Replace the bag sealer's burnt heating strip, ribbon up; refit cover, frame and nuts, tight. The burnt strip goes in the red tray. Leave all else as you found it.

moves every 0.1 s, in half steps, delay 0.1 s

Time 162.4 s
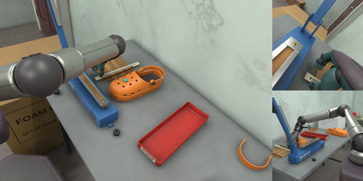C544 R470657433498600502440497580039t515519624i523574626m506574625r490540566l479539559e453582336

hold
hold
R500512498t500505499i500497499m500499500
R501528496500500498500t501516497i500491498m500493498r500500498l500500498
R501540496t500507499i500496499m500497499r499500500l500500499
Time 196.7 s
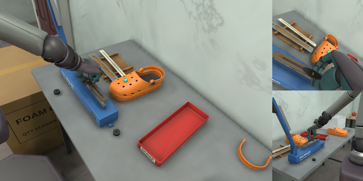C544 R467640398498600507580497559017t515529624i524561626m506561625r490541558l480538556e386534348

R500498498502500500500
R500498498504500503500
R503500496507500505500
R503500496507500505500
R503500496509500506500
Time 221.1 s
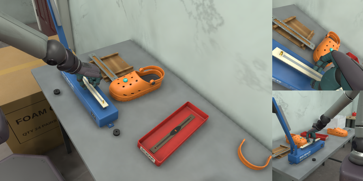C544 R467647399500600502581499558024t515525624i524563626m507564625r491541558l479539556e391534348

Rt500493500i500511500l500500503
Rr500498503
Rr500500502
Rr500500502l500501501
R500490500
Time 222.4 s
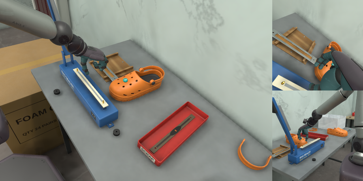C544 R470639417500600501581499559046t515516624i524577626m506577625r490540566l478539559e392535355

R515510628500498498500
R513530618e547530585
R512558601500498498500
R508572574
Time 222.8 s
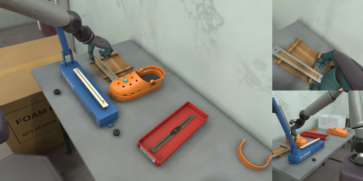C544 R473641439501600501580499560046t515516624i524577626m506577625r490540566l478539559e400539369

R506568550
R501548529
R500524512
hold
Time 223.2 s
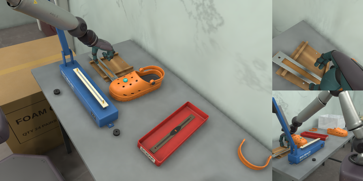C544 R474652450501600501580498561046t515516624i524577626m506577625r490540566l478539559e405545381

hold
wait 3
R501498496
hold
hold
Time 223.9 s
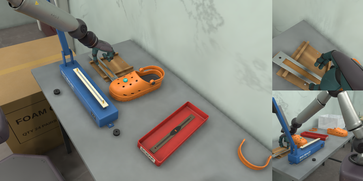C544 R474653451502600501580498560046t515516624i524577626m506577625r490540566l478539559e405545382

hold
R498514498
R498528498
R498542498
R500540498
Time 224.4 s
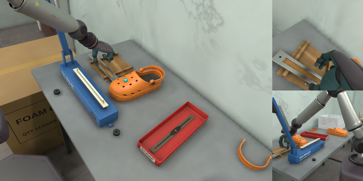C544 R474655450502600501580498560046t515516624i524577626m506577625r490540566l478539559e406546383

R498528500
hold
R498504498
hold
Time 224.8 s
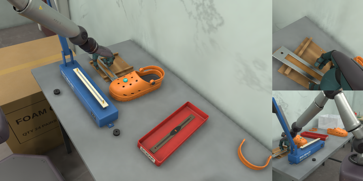C544 R474661451502600501580498560046t515516624i524577626m506577625r490540566l478539559e407548387

hold
R500498498t500505500i500494500m500496500
hold
Rt500505500i500494500m500496500
Rt500504500i500494500m500496500
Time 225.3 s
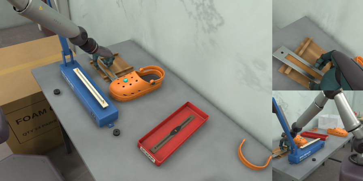C544 R474661451502600501580498560039t515519624i524572626m506574625r490540566l478539559e407548387

Rt500504500i500494500m500496500
Rt500499500i500499499m500496500
Ri500500499m500496500
Rt500502499i500497499m501500500
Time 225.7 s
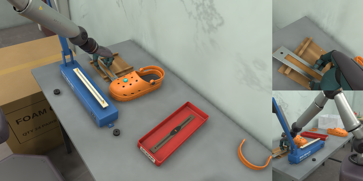C544 R474661451502600501580498560034t515521625i524569626m506570625r490540566l478539559e407548387

Rt501511498i499493499m500498499r500500499l501500499
Rt502519496i499490498m500495498r500500497l501500497
Rt502523495i498488497m499492497
Rt502521495r500500497l501500497
Rm500492497r500500497l501500498
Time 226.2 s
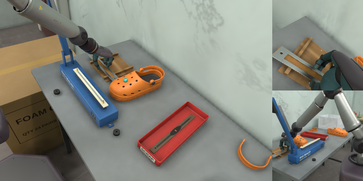C544 R474661451502600501580498560031t515522624i524568625m506569625r490540563l479539557e407548387

Rl500500498
Rr500500497l500500498
hold
Rr500501497l500501498
hold
Rl501499502
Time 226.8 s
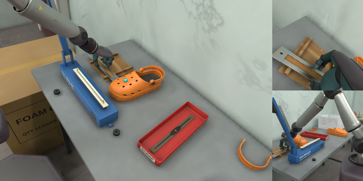C544 R474661451502600501580498560031t514523624i524568625m506569625r490540558l479540553e407548387

Rl501499502
Rl501499502
Rl501499502
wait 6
R500492498
R500484498
R500478498
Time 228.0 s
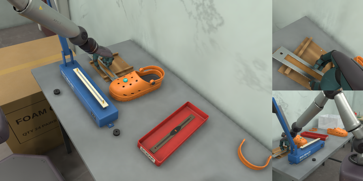C544 R474660451502600501580498560031t514522624i524568625m506569625r490541558l479538556e407548387

R500478498
R500484498
R500490498
hold
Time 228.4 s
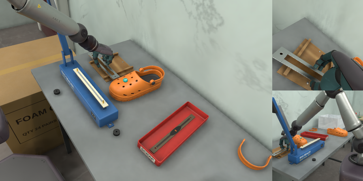C544 R474657451502600501580498560031t514522624i524568625m506569625r490541558l479538556e406547385

hold
hold
R515494509
R535490524502502502500
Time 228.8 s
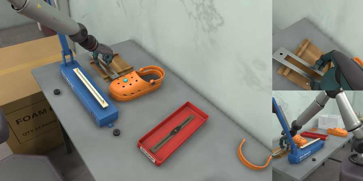C544 R474657451502600501580498560031t514522624i524568625m506569625r490541558l479538556e406547385

R562494545504502503500
R576504555504502503500
R562520545504502503500
R535530524
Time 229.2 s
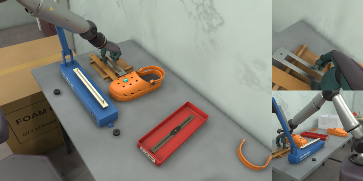C544 R484657458500600502580498560031t514522624i524568625m506569625r490541558l479538556e413551386

R509526506
hold
hold
hold
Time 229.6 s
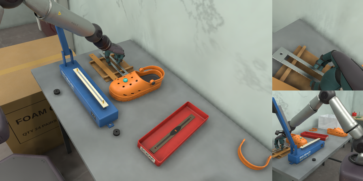C544 R487661460500600503581498559031t514522624i524568625m506569625r490541558l479538556e418555389

Rt502515497i499491498m500494498l500499501
Rt501505499i500497499m500498499
Rt500499500i500501500m500501500l500501500
Rt500497500i500503500m500503500l500501499
Rt500495500i500505500m500505500
Ri500507500m500505500r500499503l500500502
R500500498t500498500i500505500r500499506l500501503
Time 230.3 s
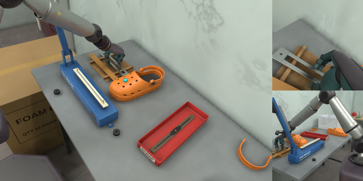C544 R487661460500600503581498559037t514519624i524571625m507572625r490541558l479538556e418555389

Ri500502500
R500496498t501501500r500500504
R498480498l501500501
R498456498r500500502
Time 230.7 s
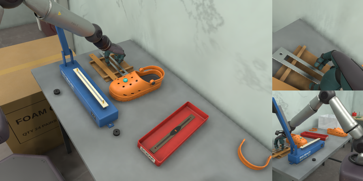C544 R487661460500600503581498559043t515517624i524576626m507575625r490540564l478539558e418555390

R498422498l500500501
R497396495
R479398480498498500500
R457422466498496500500
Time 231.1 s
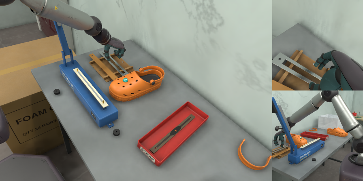C544 R486651460500600503581498559043t515518624i524576626m507575625r491540565l479539560e415551385

R442486456496496497500
R442544456496496497500
R453572464
R466566474498496500500
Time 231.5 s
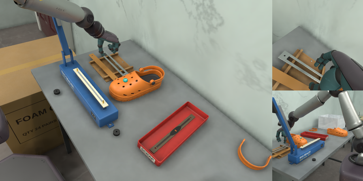C544 R479645454501600502580498561043t515518624i524576626m507575625r491540565l479539560e408545379

R481540483
hold
hold
hold
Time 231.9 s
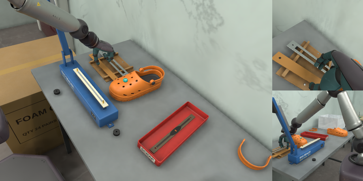C544 R474654451501600501578498562043t515518624i524576626m507575625r491540565l479539560e407545382

hold
R500514500
R500528500
R500540500
R500540498
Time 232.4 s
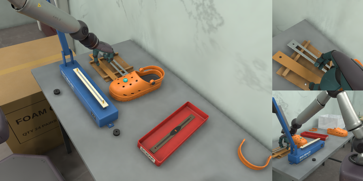C544 R474656451501600501578499562043t515518624i524576626m507575625r491540565l479539560e408546383

R498528498
hold
hold
hold
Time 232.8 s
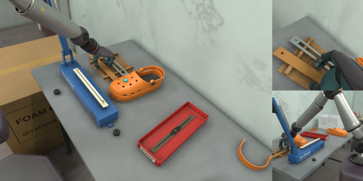C544 R474661451501600501578499562043t515518624i524576626m507575625r491540565l479539560e409548386

Rt500505500i500495500m500496501
hold
Rt500505500i500494500m500495500
Rt500504500i500494500m500494500
